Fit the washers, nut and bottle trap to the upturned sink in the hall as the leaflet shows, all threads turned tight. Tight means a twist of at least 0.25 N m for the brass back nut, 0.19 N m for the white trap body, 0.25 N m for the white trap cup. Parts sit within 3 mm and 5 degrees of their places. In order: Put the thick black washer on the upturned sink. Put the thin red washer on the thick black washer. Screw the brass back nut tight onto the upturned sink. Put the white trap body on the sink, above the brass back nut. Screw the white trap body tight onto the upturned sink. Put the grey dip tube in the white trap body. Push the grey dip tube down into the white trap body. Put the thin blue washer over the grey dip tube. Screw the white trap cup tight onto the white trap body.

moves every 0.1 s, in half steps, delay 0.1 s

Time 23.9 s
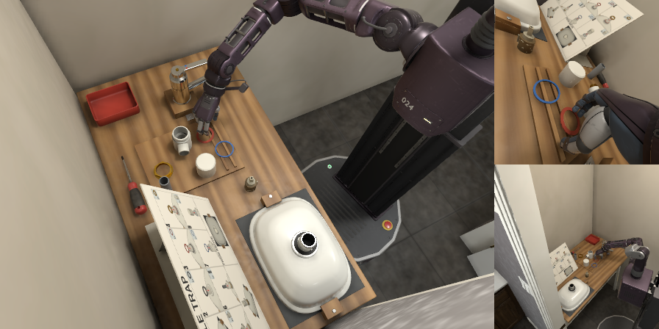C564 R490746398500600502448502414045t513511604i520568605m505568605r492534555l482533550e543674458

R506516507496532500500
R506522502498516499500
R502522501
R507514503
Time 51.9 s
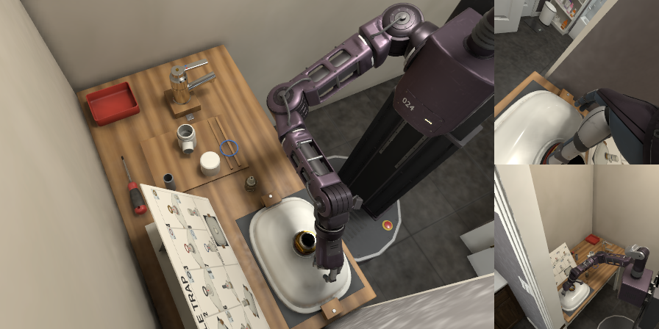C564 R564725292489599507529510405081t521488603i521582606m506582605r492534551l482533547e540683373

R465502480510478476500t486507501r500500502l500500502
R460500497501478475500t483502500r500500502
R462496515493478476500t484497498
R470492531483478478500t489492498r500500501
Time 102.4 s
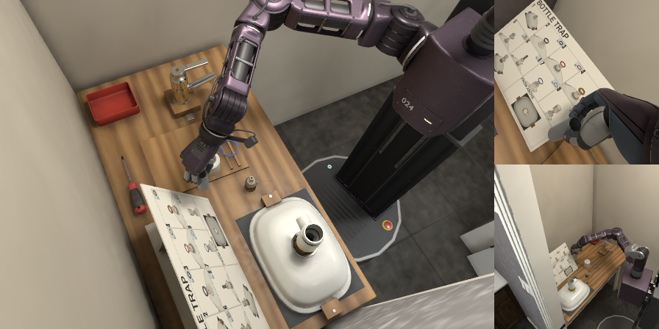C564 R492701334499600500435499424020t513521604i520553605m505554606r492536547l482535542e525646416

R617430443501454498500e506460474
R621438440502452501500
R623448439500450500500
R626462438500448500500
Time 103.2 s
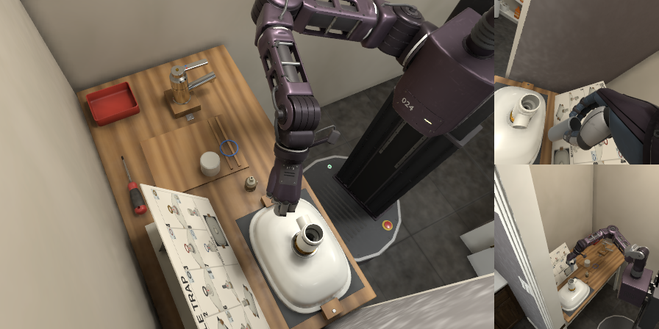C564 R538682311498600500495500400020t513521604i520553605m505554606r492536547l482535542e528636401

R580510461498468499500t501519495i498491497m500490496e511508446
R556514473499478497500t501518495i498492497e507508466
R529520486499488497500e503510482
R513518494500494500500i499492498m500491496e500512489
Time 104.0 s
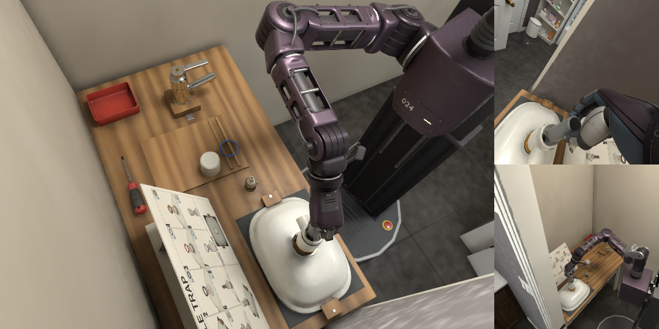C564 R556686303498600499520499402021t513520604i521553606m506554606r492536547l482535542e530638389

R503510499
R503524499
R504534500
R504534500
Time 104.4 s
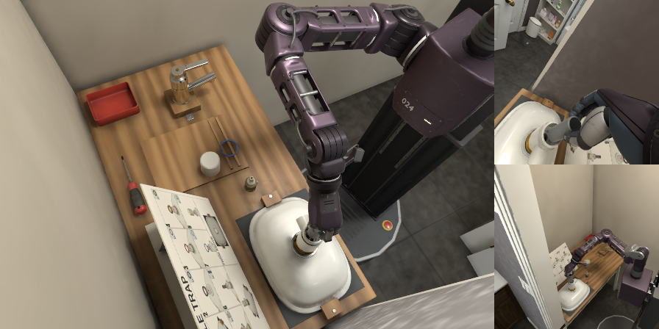C564 R556689303499600499520499402021t513520604i521553606m506554606r492536547l482535542e529639389

R504532500
R504528500
R504524501
R504520500
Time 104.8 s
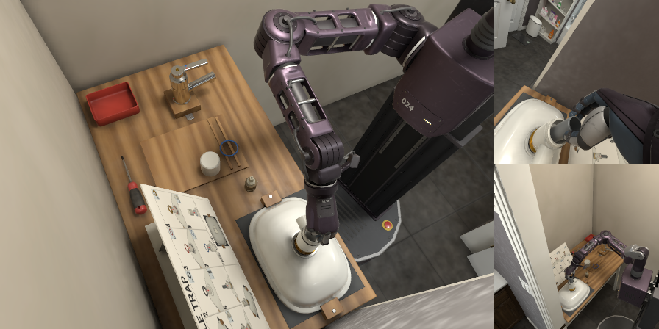C564 R556696303498600499520499402021t513520604i521553606m506554606r492536547l482535542e529643388

R503516499
R503514499
R502516501t502519495i498491497m499490496
R502518501t503521493i498489496m499489495
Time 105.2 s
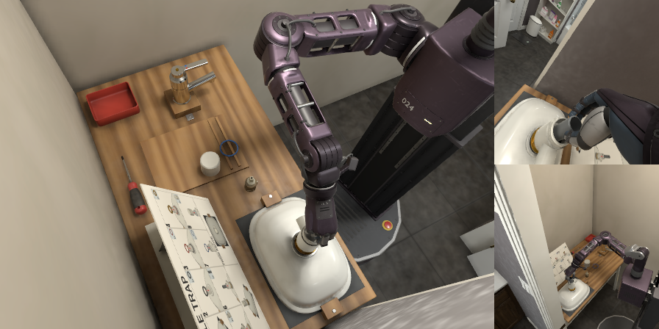C564 R556698303498600498520499402021t513521604i521553606m506554605r492536547l482535542e529645388

R500516500t503523492i498488496m499488495
Rt503525492m499487495
Rm499488495
hold
hold
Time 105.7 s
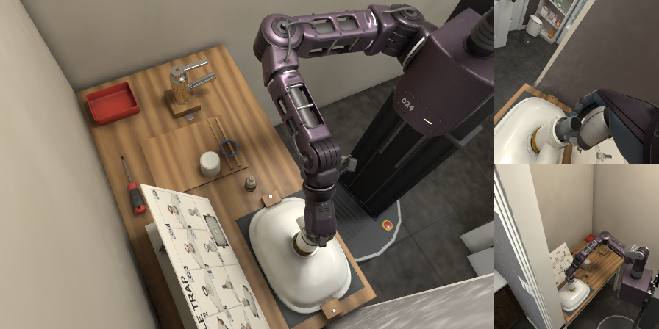C564 R556700303498600498520499402020t513521604i521552605m505554605r492536547l482535542e529646388

Rt501513497i498494498m500494498
Rt500499500i500499500m501500500
R503504499t500498500i500502500m500502500
Rt500496500i500504500m500504500
Rt500492500i501513500m500511500r500500501l500499501
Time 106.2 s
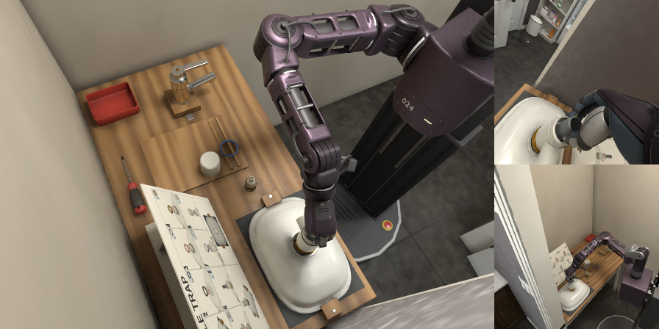C564 R556700303498600499520499402023t513518605i521553605m505555605r492536547l482535542e529646388

Rt500480500i500524500m500522500r500497503l500498504
Rt500479500i499524500m500524500r500498505l500499503
Rt500486499i499516499r500499503
Ri499507499r500500502l501499504
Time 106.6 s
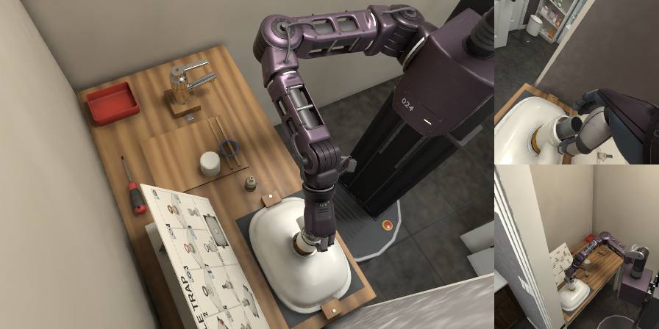C564 R556700303498600499520499402063t513501605i521576606m505576606r492534550l482533545e529646388

Rt500499500m500502500r500500502
R503498499
R503496499r500500502
R506496502r500500502l500500501
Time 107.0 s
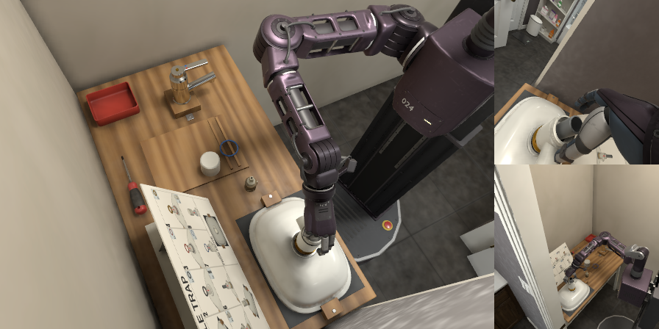C564 R556700303499600499520499402075t513495605i520583605m505584605r492534553l482532549e529646388

R512500507500498500500
R517504511501498498500r500500502
R519506512503496499500r500500501
R519506512
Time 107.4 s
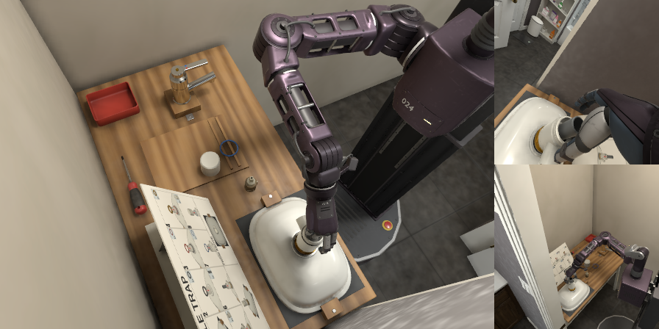C564 R557700304499600499521499402075t513496605i520583605m505584605r492534555l482532550e528646388

R517504511503496499500
R513504510501498498500
hold
R504504500
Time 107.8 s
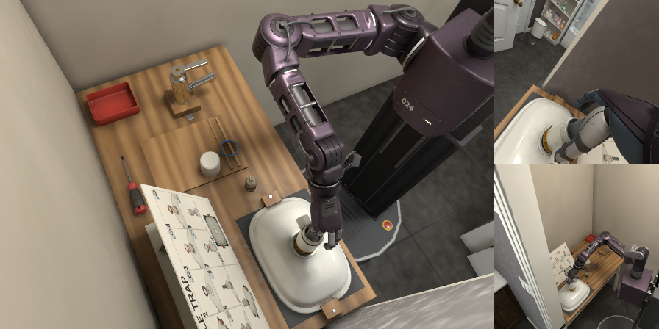C564 R560701306500600500523500403075t513496605i520583605m505584605r492534555l482532550e528646389

R503508499e501496498
R503512499
R502514501
R504514501
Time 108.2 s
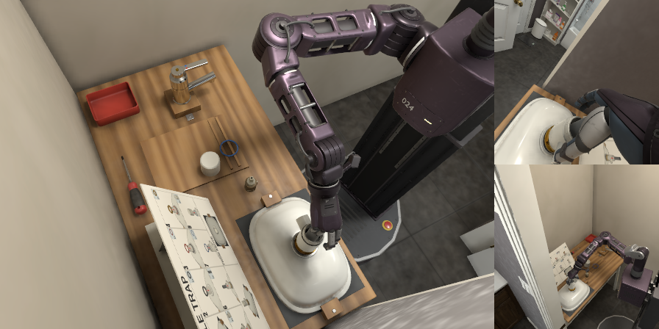C564 R560703306500600500523500403075t513496605i520583605m505584605r492534555l482532550e528646389

R502514501
R502518501
R502522501
R501522503
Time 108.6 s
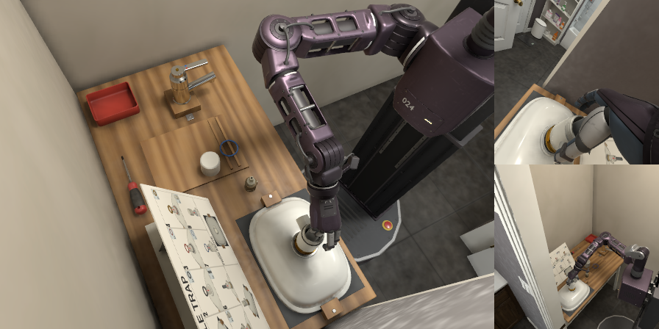C564 R560705306500600499523499403075t513496605i520583605m505584605r492534556l482532550e528648389

R503522503r499500500
R501518503
R504516501
hold
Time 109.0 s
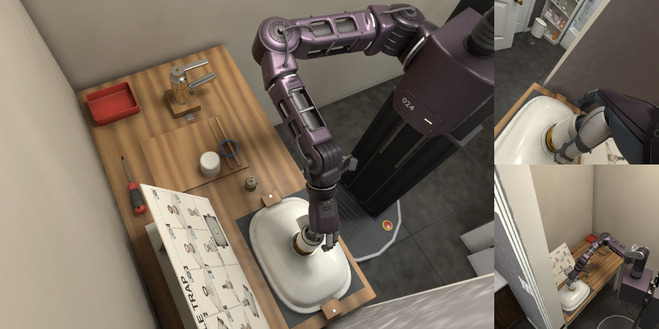C564 R560707306499600498523499403075t513496605i520583605m505584605r491534556l482532550e528649389

Rr500499499
hold
R503512503t500501500i500499500
R503494503t500505501i500496501m500498500r500500499
R503472503t500512501i499493501m500494500r500500498l500500498
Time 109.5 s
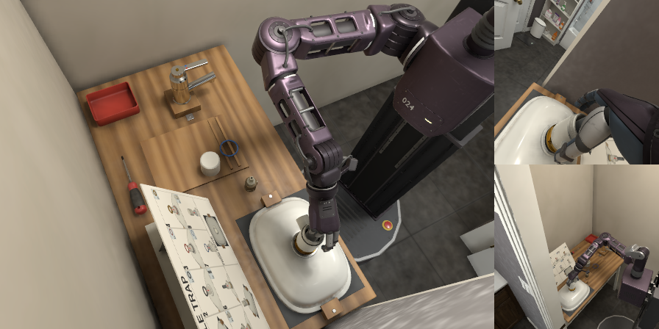C564 R560707306499600498523498403075t513496605i520583605m505584605r491534556l482532550e528649389

R500442504503502499500t500519501i499490501m500490500r500500497l501500498
R493430512500506500500l501500498
R469452539500522500500t500490499i501505500m500504500r500500502l500500501e493466551
R442490570500540500500i501508499r500500502e486486583
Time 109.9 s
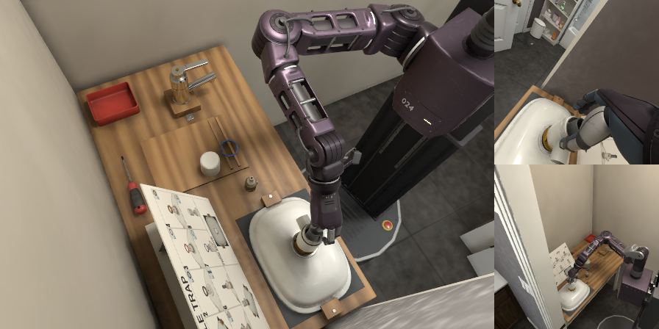C564 R559698308500600500522500402048t513513606i519573606m505575606r491533553l483532548e528644391

R423528592500554500500e484510606
R415552600500558500500t500495499e488534607
R416564602500560500500e494542607
R417566605500560500500
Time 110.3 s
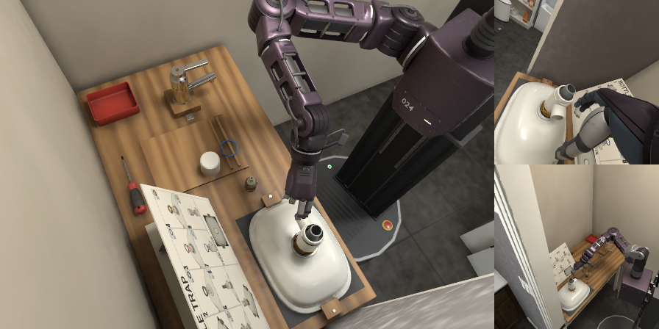C564 R545701324500600499489499401070t513498605i520581605m505581606r491533555l482532549e525645410

R420566604499560502500
R421566606499560502500
R425566608499560502500
R426564610500560500500e528530580
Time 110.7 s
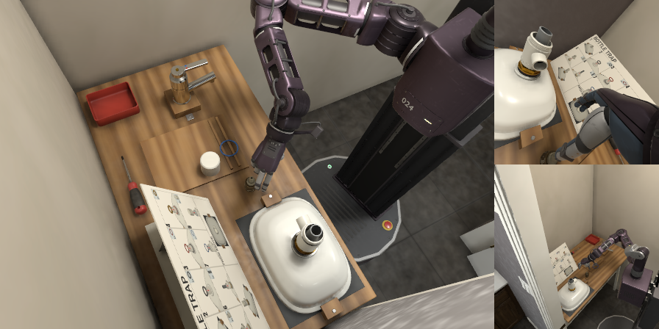C564 R528714345499600498450498413071t513497605i520581605m505581606r491533555l482532549e527655430

R430564612500560500500e531522575
R432566611501560503500e529522561
R440570603501556503500e526524549
R448572587501548503500e518522531
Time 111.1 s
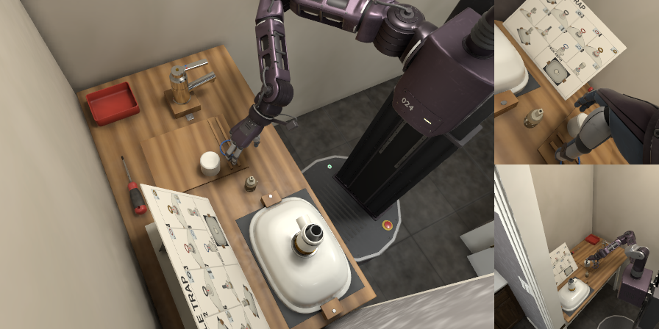C564 R514727367498600498419498441071t513497605i520581605m505581606r491533555l482532549e533660445

R463572561499534502500e508520512
R478568539500522500500
R491554518
R498538506502504501500
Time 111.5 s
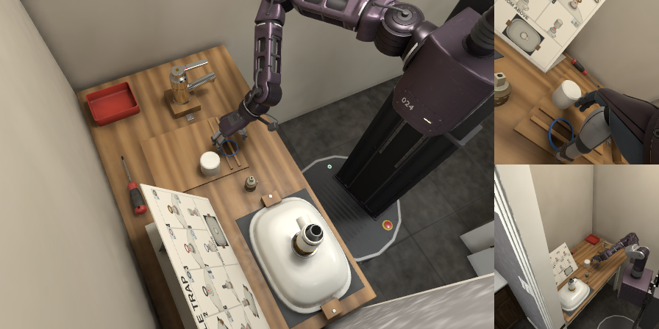C564 R505742381498600499407497464071t513497605i520581605m505581606r491533555l482532549e535664449

R500520500
hold
hold
hold
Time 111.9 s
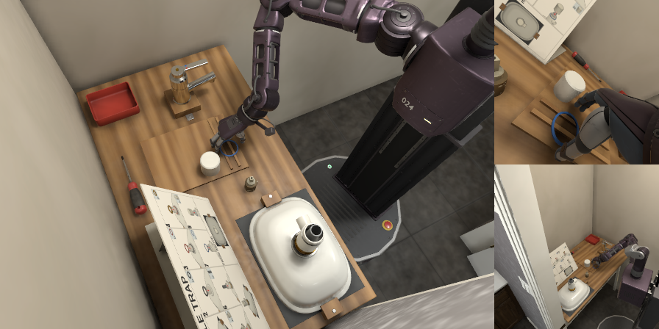C564 R505747382497600499406497465071t513497605i520581605m505581606r491533555l482532549e534667447

R503510497
R501518496
R501524498
R501518498
R503512499
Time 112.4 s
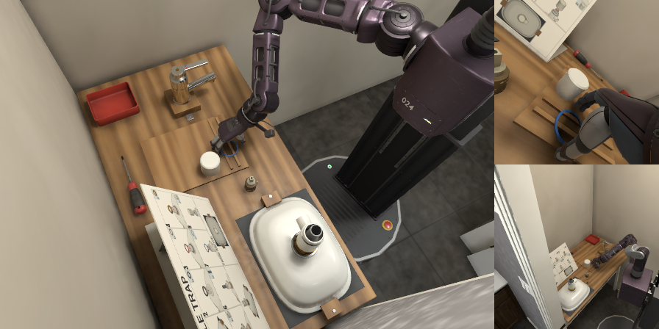C564 R505750382497600499406497465071t513497605i520581605m505581606r491533555l482532549e534668446

R503506499
hold
R501500498
hold
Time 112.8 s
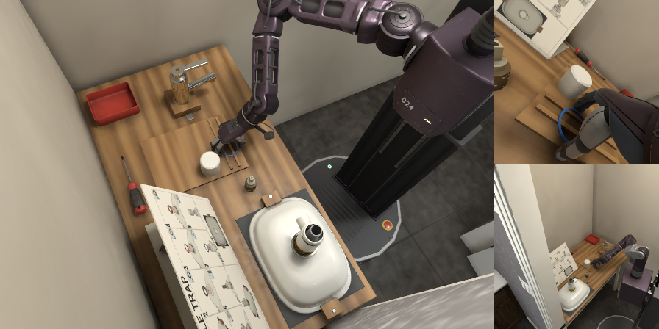C564 R505752382497600499406497465071t513497605i520581605m505581606r491533555l482532549e534669445

hold
hold
hold
hold
R500500500
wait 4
R500498500500498500500
hold
hold
hold
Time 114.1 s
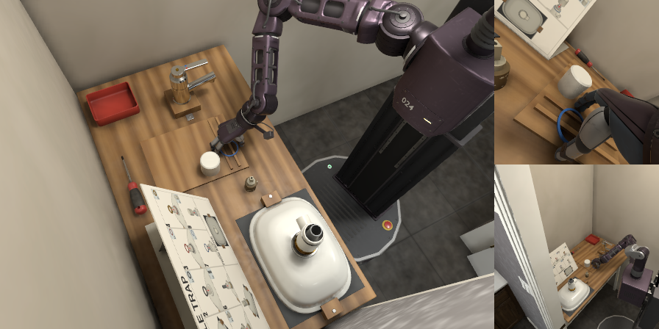C564 R504752382497600499407497464071t513497605i520581605m505581606r491533555l482532549e534669445

Rt500505500i500494500m500495500
Rt500511500i500489500m500489500
Ri500495500m500489500
Rt500503500i500495500m500495500
Rt500499500i500499500m500500499
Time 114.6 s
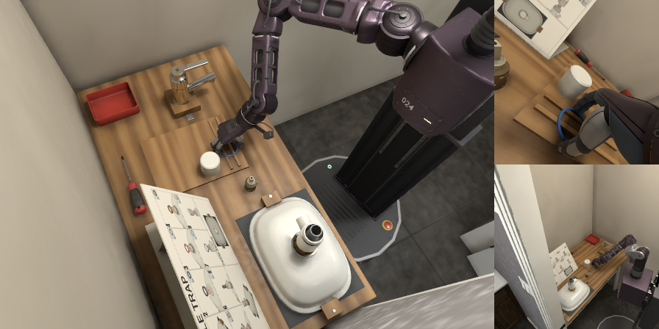C564 R504752382497600499407497464054t513506605i520573605m505573606r491533555l482532549e534669445

Rt500501500i500498500m500499500r500500499
Rr500501498l500501499
R503494499t500503500
R503488499l500501498
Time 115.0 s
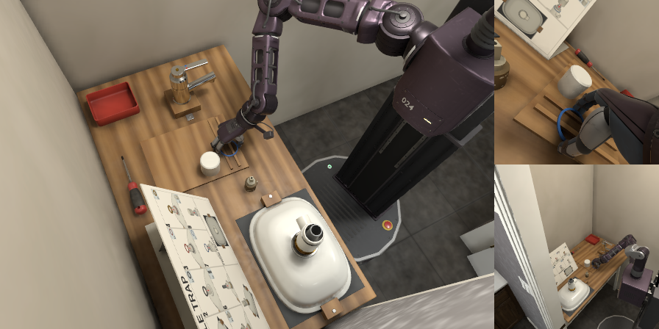C564 R504752382497600499407497464055t513505605i520572605m505572606r491534554l482533549e534669445

R501480498m500498499r500500499
R503476499
R503474499
R502474501
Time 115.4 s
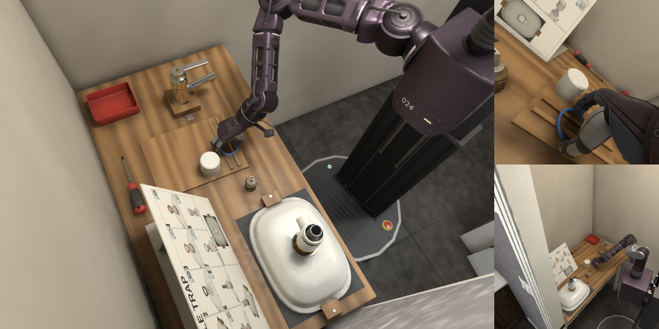C564 R504749382497600499407497464054t513505605i520572605m505572605r491534553l482534547e534668446

R500478500
R501484498
hold
hold
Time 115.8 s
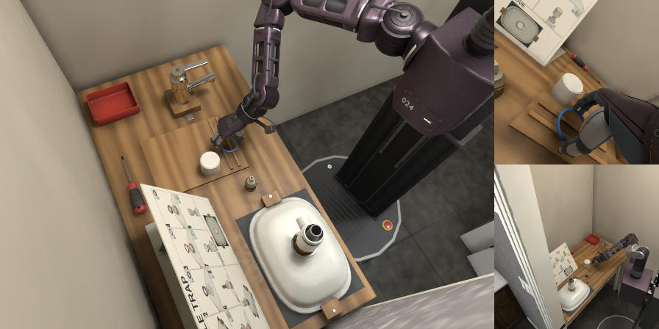C564 R504745382497600499407497464054t513505605i520572605m505572605r492534553l482534547e535666448

hold
R508484490500498500500
R515466478500494500500
R530450456499488502500
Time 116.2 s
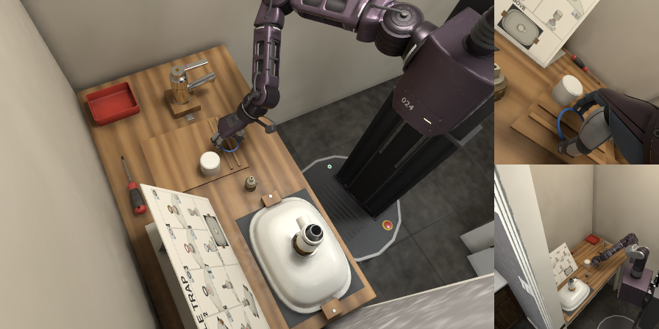C564 R505743381498600499407497464054t513505605i520572605m505572605r492534553l482534547e535666448

R543442435498482499500e485482477
R556434414498476499500
R563432402498474499500
R567432395500472500500
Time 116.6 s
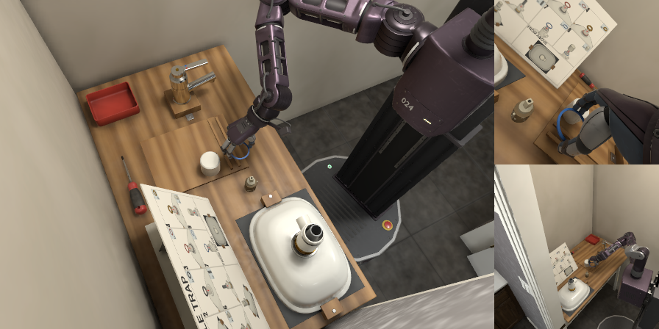C564 R514731367498600498413497452054t513505605i520572605m505572605r492534553l482534547e532663444

R568430394501470498500e471478422
R568430394499470497500e474468414
R567430395499470497500e478464409
R569430396498472499500
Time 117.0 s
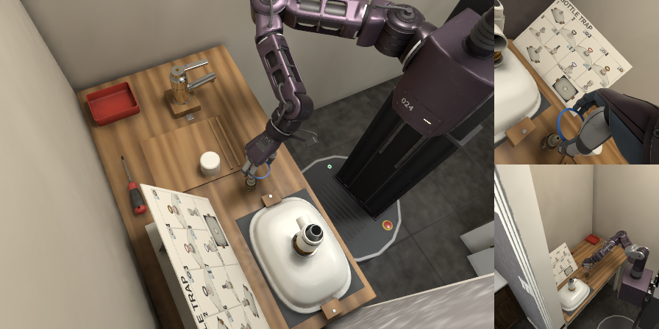C564 R527717346499600497424497435054t513505605i520572605m505572605r492534553l482534547e526658429

R570430394498470499500
R569432396498470499500e501456401
R567430395499470497500e506456403
R567432395499472497500e515454403
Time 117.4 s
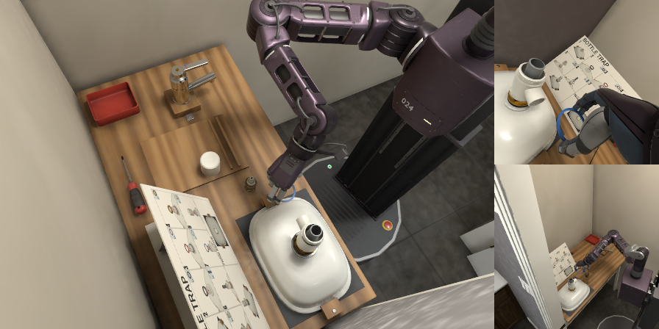C564 R540704326500600496438497421054t513505605i520572605m505572605r492534553l482534547e525651409

R565440401499474497500
R561468412498476499500
R550494427498480499500
R531528454498486499500
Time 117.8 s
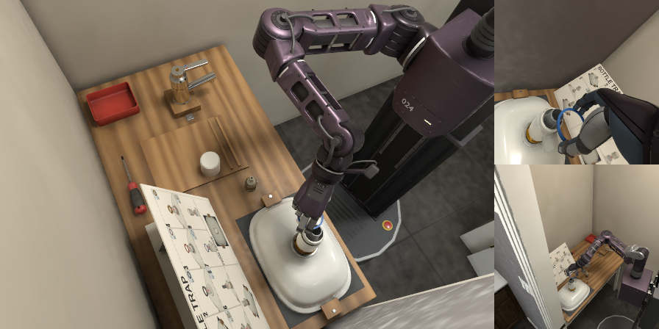C564 R552694307502600497453498412054t513505605i520572605m505572605r492534553l482534547e528644390

R514544480
R506546496
R504532501
R502518501
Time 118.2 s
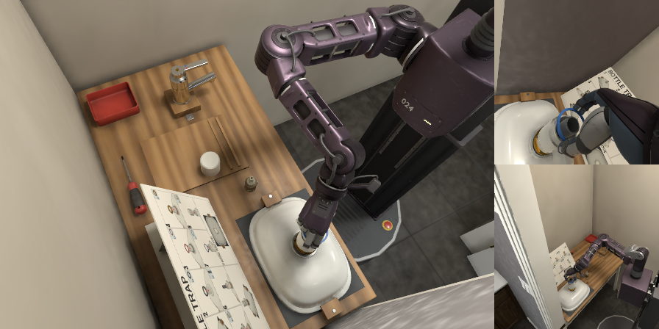C564 R555702303503600496457498410054t513505605i520572605m505572605r492534553l482534547e529649384

R502508501
hold
R503500499
hold
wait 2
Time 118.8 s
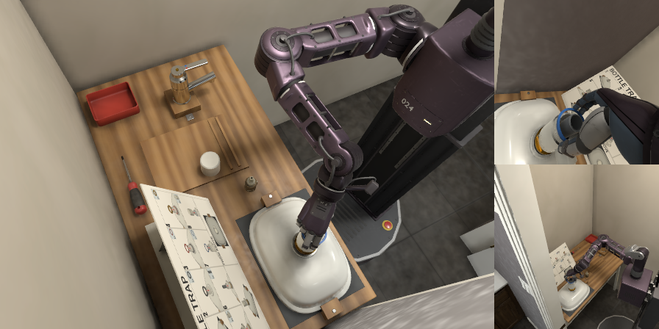C564 R555704303503600496457497410054t513505605i520572605m505572605r492534553l482534547e529651384

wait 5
R504502500
R504506500502500501500
R504510500
R504512501
R502512501
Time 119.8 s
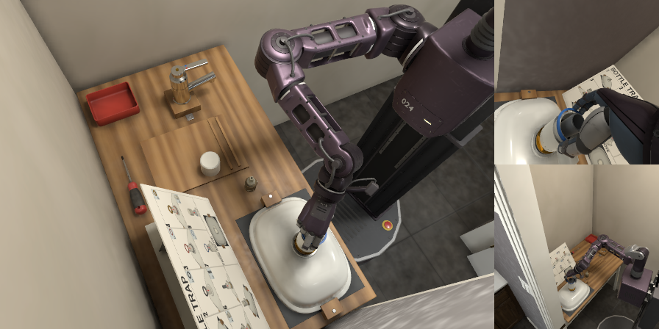C564 R555705303503600497457498410054t513505605i520572605m505572605r492534553l482534547e529651383

R502512501
hold
hold
hold
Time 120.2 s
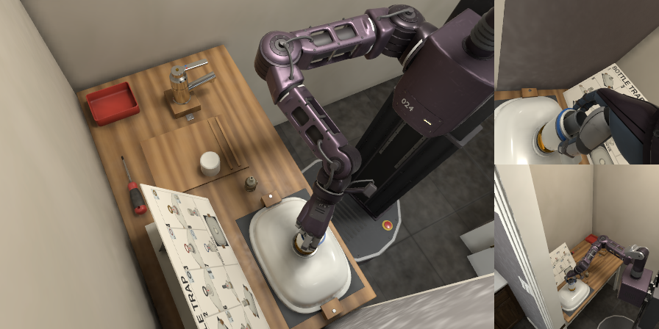C564 R555707303503600497457498410054t513505605i520572605m505572605r492534553l482534547e529653383

R504504500
R503508499
R503508499
hold
hold
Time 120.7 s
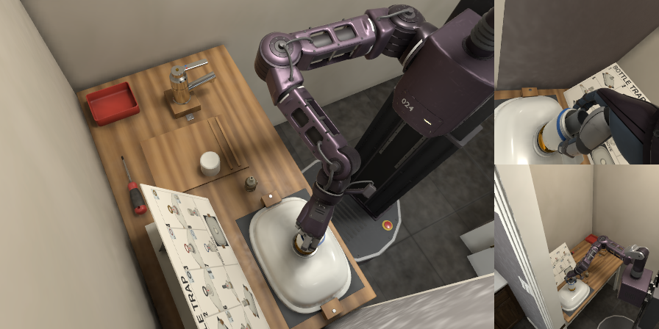C564 R555708303503600497457498410054t513505605i520572605m505572605r492534553l482534547e529654383

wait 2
Rt499502500m500499500e500492500
R503498499t500501500m500499500
R503496499t500499500i500501500m500501500
R504492500t500497500i500504500m500503500
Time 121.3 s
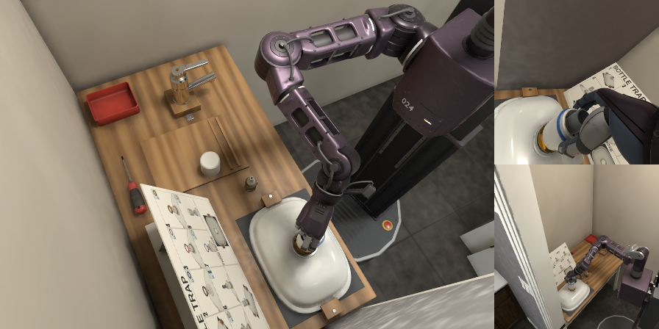C564 R555708303503600497457498410054t512505605i520572605m505572605r492534553l482534547e529653383

R504476500t500495500i500506500m500506500
R499460502t500490500i500509500m500512500r500500501l500500501
R479450515t500492500i500508500r500500502
R455456532i500506500l500500501
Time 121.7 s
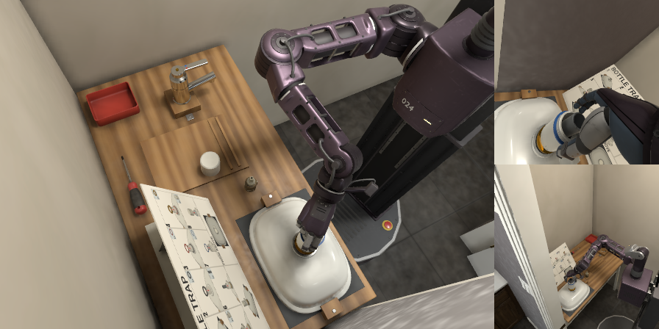C564 R555705303503600497457498410068t512499605i520579605m505579605r492534553l482534547e529650384

R427484553501502503500l500500501
R407518566r500500501e479506591
R395542575502504501500l501500501e482518600
R396548577502504501500e488524594
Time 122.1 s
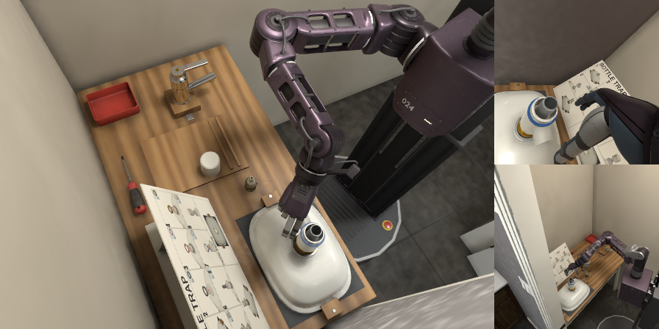C564 R542701312502600497456498410078t512494605i520585605m505585605r492534555l481534549e526649397

R398552582502504501500e495530595
R401552586502504501500l500499501e501522589
R404556591502504501500
R409552593501504503500
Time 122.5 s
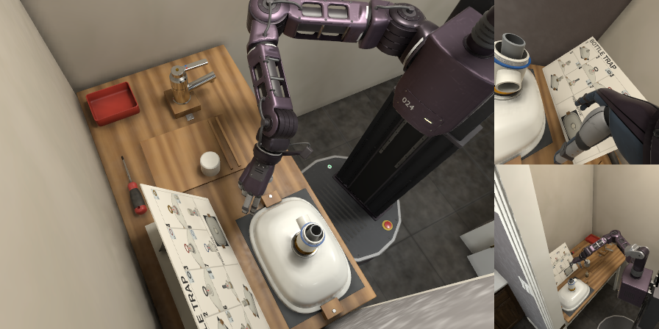C564 R521711328502600498454499411078t512494605i520585605m505585605r492534555l482533550e525653416

R418554599501504503500
R423554603503504503500
R430554599
R438552592502504501500e516512547
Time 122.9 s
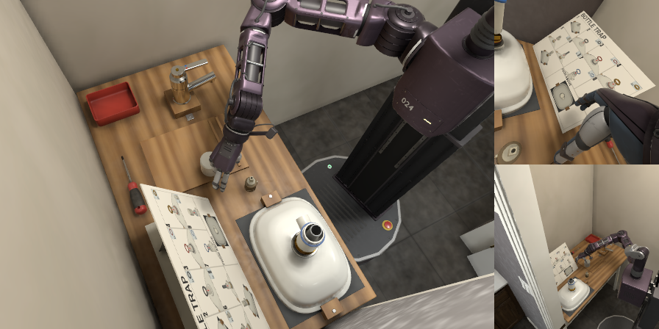C564 R503722348500600499452499412078t512494605i520585605m505585605r492534555l482533550e527658431

R451548575e510508530
R463544554502502501500
R479536531
R492528514
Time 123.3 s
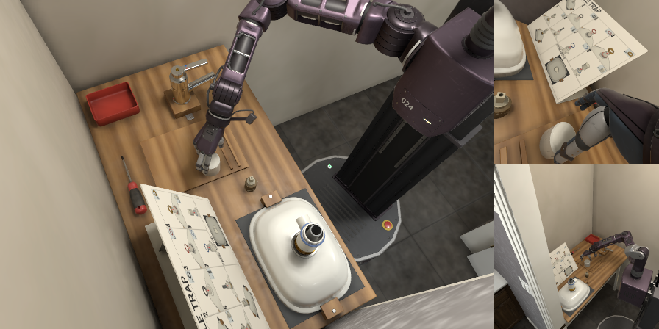C564 R493732363500600499450500413078t512494605i520585605m505585605r492534555l482533550e529660438

R500516504
R502506501
hold
hold
